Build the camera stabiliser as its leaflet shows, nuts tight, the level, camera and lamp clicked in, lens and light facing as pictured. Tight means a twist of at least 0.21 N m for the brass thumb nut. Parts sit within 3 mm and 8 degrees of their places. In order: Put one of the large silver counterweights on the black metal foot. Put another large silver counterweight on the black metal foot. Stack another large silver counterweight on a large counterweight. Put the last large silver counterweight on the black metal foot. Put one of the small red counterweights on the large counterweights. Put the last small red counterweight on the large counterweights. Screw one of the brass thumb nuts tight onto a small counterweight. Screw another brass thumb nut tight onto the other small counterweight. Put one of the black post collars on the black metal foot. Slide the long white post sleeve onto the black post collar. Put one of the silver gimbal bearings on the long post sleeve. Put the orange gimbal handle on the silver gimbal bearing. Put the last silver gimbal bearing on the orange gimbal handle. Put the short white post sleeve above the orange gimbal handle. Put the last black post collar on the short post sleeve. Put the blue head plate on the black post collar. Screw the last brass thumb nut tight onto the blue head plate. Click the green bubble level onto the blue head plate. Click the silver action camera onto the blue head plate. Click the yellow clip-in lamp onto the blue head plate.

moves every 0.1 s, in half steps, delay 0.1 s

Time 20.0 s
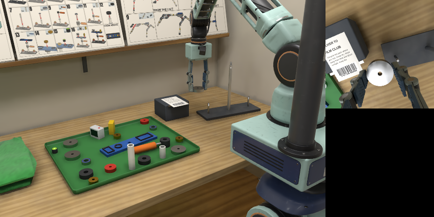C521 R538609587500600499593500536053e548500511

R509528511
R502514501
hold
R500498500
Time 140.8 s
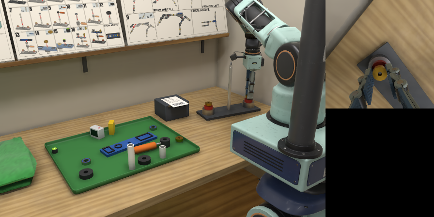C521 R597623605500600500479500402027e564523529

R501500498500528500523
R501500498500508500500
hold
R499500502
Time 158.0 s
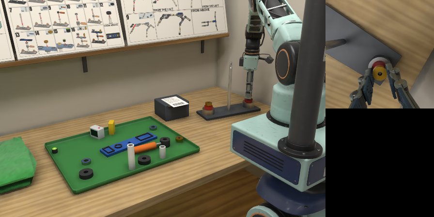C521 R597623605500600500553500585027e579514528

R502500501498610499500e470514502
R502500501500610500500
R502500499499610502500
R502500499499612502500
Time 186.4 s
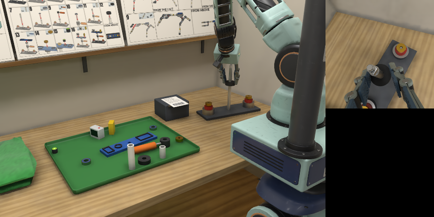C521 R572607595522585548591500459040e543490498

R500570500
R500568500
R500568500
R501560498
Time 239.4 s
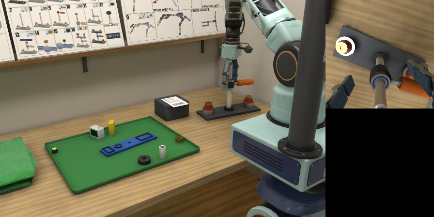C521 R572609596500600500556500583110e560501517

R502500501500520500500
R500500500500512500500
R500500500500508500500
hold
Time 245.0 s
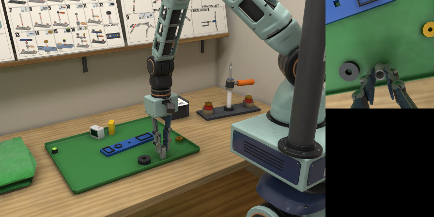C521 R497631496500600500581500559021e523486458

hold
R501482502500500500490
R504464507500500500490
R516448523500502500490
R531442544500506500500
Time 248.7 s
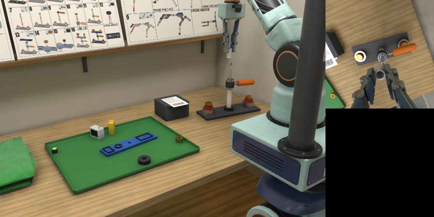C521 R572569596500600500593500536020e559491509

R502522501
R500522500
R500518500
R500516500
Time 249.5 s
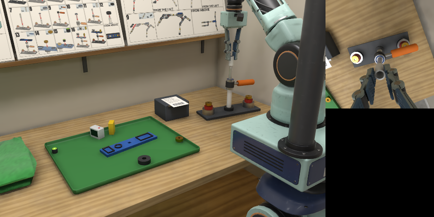C521 R573577596500600500593500536020e559493510

hold
R498514499
R500532500
R500546500
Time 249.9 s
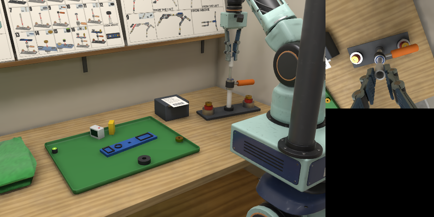C521 R572579596500600500593500536020e558494511

R500550500
R500546500
R500536500
R500524500
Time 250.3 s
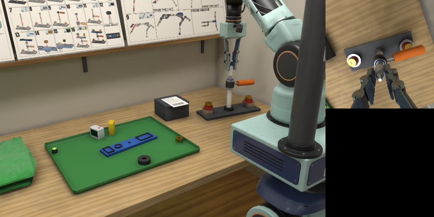C521 R573589596500600500593500536020e558496513

R500516500
hold
hold
hold
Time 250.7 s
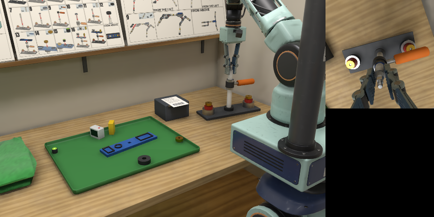C521 R572592596500600500593500536020e557497513

R501500498500500500513
hold
R500500500
hold
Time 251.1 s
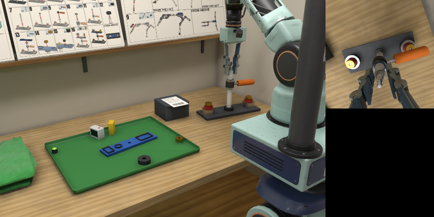C521 R573592596500600500593500536034e557497513

R500490500
R500468500
R500444500
R499430498e501482484
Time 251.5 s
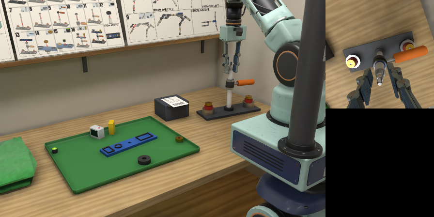C521 R573587596500600500593500536034e558494512

R496432486
R490444470
R482464449
R469486426
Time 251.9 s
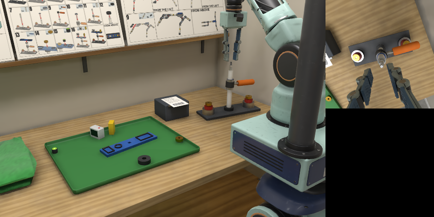C521 R571574591500600500593500536034e557487504

R457504412
R449516410
R446524413498500499525
R441530418e481474438
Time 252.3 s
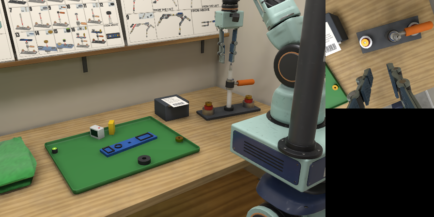C521 R561576573499600501593500536034e554477488

R437534421
R434538425
R433540429
R430542432
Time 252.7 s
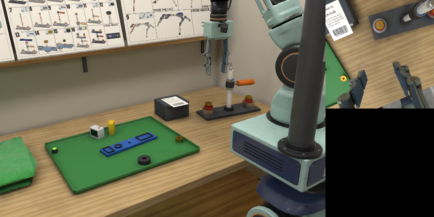C521 R547584556500600500593500536059e550473477

R428540433
R426540433
R428542433500500500500e470504468
R427542435
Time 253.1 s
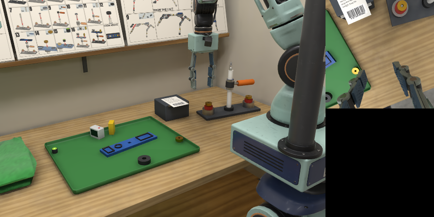C521 R531593541500600500593500536059e545473470

R425542436
R427542437
R429542436
R428540433
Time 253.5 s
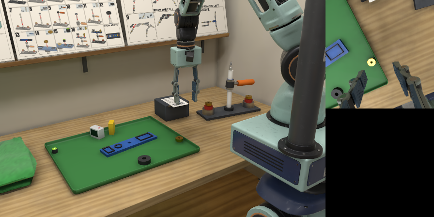C521 R515602528500600500593500536059e538475464

R428542431
R430544432
R433544430e460526467
R435544429
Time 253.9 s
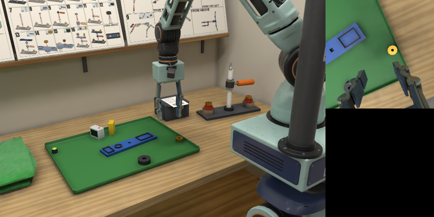C521 R500612513500600500593500536059e529480458

R438548426
R442548427
R451548432
R461546441
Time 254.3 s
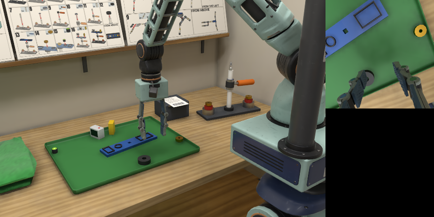C521 R486622497500600500593499536059e521487451

R474540455
R483530472
R493518488
R499508498
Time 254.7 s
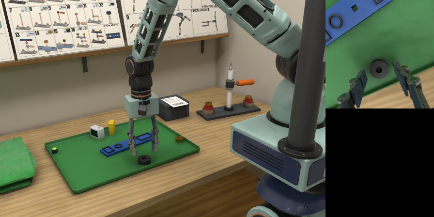C521 R481630489500600500593500536059e517491448

R500502500
hold
hold
R502514501
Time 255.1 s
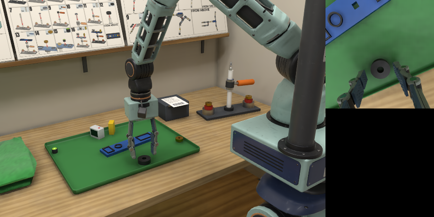C521 R481630488500600500593500536059e517491449

R502526499
R502528501
R500520500
R500512500
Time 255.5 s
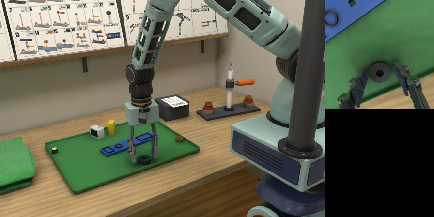C521 R481636488500600500593500536059e515494450

hold
hold
R500498500500500500481
hold
hold
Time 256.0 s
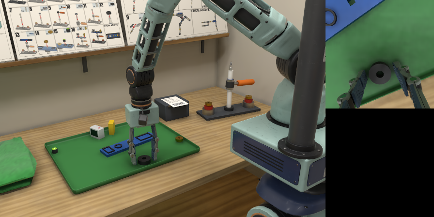C521 R481636488500600500593500537056e515494451

hold
hold
hold
R500500500500500500495
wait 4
R502482501500500500490
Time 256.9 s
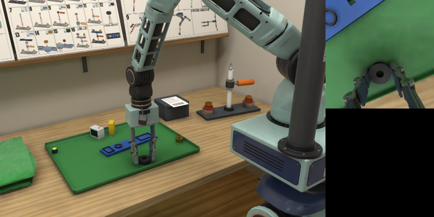C521 R481636488500600500593500537043e515494451

R507464506
R520448525e526470497
R533442545
R545442559
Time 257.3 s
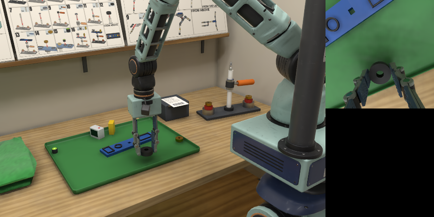C521 R485626494499600500593500537043e520487451

R553444570
R557446577
R559450577
R559454577
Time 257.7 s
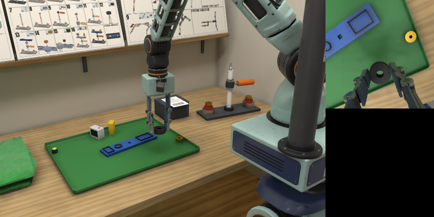C521 R498614509499600500593501537043e530480458

R559456577
R559456577e523488528
R559458577
R557458577
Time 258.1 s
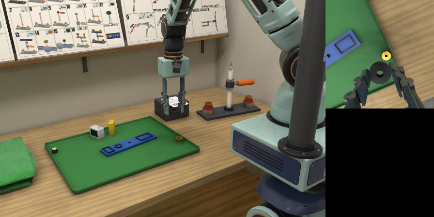C521 R511604526500600500593501537043e536477465

R560458580
R561460578
R559460577
R558458579
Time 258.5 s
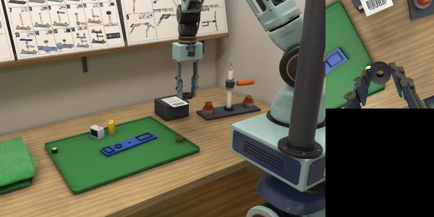C521 R524595543500600500593500536043e541476473

R560458580
R560458580e512512539
R560458580
R558460579
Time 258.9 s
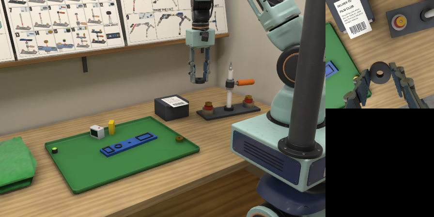C521 R537586561500600500593500536043e545478482

R560460580
R560462580
R562462581
R562464581
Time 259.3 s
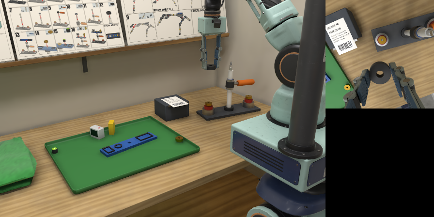C521 R551577578500600500593500536043e550483494

R559468577
R552476571
R545484559e519536549
R532496541
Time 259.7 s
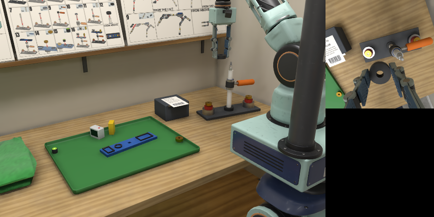C521 R562571593500600499593500536043e555490506

R518506524
R507506510
hold
hold
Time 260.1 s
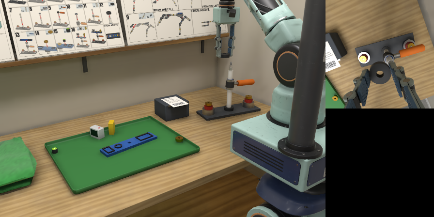C521 R565572596500600500593500536043e556493509

hold
R515502500
R529506500
R535512500
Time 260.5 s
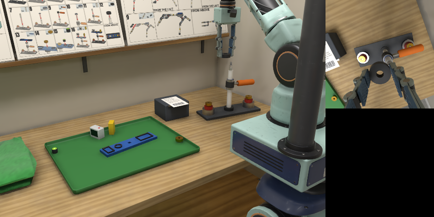C521 R568573596500600500593500536043e558492509

R532516499
R519518499
R506518500
R500518500
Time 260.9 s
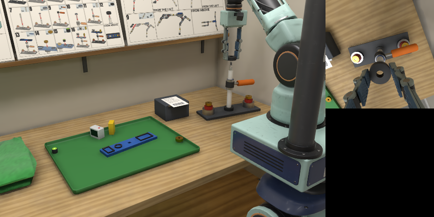C521 R573577596500600500593500536043e559493510

R500518500
R500516500
R500516500
R500516500
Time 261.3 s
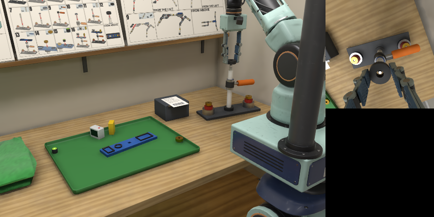C521 R572580596500600500593500536043e559494511

R500514500
R500508500
hold
hold
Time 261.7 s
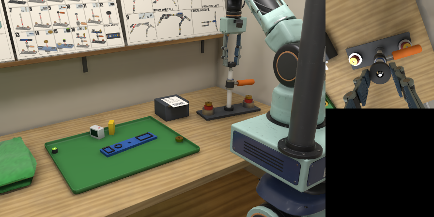C521 R572582596500600500593500536043e558494511

R500512500
R500524500
R500526500
R500518500
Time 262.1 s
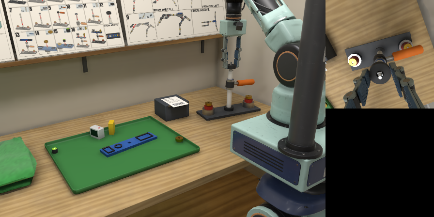C521 R572586596500600500593500536043e558495512

R500510500
hold
hold
R500502500500500500513
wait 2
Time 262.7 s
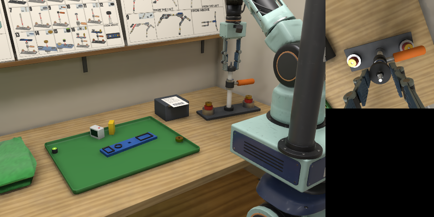C521 R572587596500600500593500536043e558495512

hold
hold
hold
R500498500
hold
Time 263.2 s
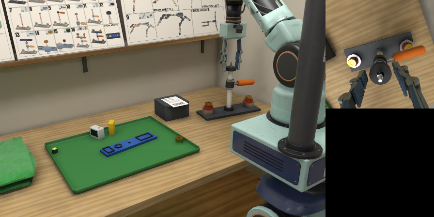C521 R572588596500600500593500536056e558495512

R500488500
R500468500
R499452498500502500500
R495446488500504500500
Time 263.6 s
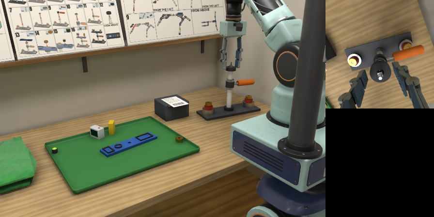C521 R572583596500600500593500536056e559493511

R483450474500508500500
R472466454500514500500e477466458
R458484438498522499500
R445504426498526499500
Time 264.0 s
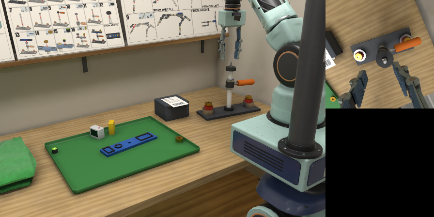C521 R568574589500600501596500528056e555486501

R439518422500526500500
R435526423500526500500
R431532428498526499512
R428538431498526499500e464492452
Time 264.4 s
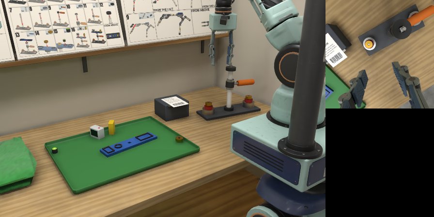C521 R554578572500600501600500508056e548479487

R427540435498524499500e463496456
R427540437498524499500e466500461
R426542441498524501500e464504465
R423544444499524502500
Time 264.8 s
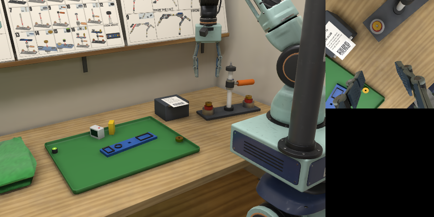C521 R538587558500600500599500490068e540479478

R420544445500524500500
R420544445500524500500
R420544447500524500500
R418542451499524502500
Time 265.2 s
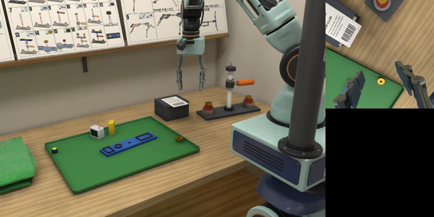C521 R521597547500600501596500471068e531482471

R416544453499524502500
R417544455499524502500e452534471
R413544454499524502500
R415544456500524500500
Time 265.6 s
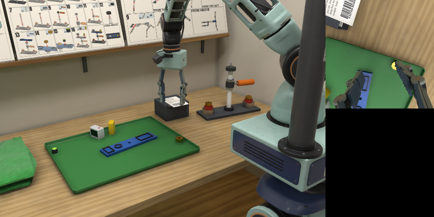C521 R502606537500600500589500454068e521489465

R417546457500524500500
R416548459499526502500
R416550461499526502500
R418550461499526502500
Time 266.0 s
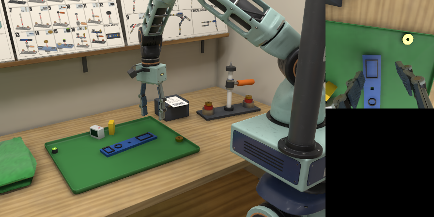C521 R484616528501600500578499438068e512500460

R425550466501524502500e463556477
R436548471501522502500
R454540480499518502500
R472530488499514502500
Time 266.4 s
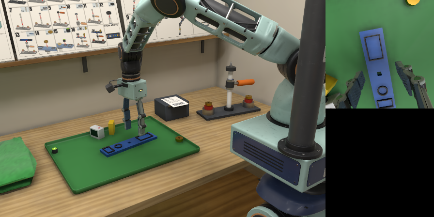C521 R468627521501600500566500425068e505511456

R489520495501508502500
hold
R500502500500500500500
hold
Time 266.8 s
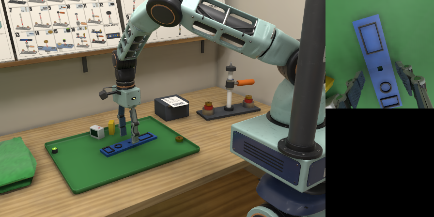C521 R466631519500600500562500422068e504513456

hold
R502512501
R502524499500498500500
R500528500
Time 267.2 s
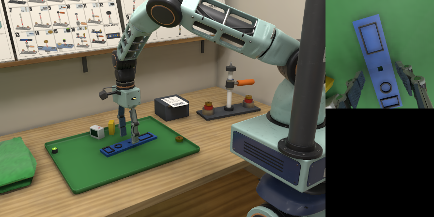C521 R466632519500600500562500422068e503514456

R500522500
R500512500
hold
hold
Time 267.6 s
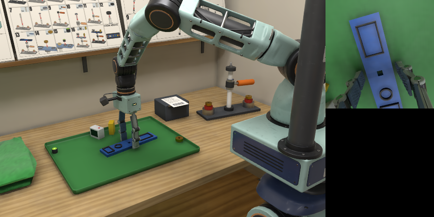C521 R466636519500600500563500422068e502516457

R500500500500500500481
hold
hold
hold
